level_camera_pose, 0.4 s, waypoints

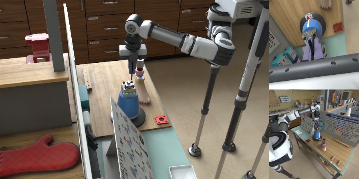R 10 795 1144, -1 100 1, 99 1 11, 4. Base. Camera 1865, 2 62 79, 100 -3 0
R503699536499600501599501511004 B500500500

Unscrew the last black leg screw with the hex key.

R502699536499600501564502423000
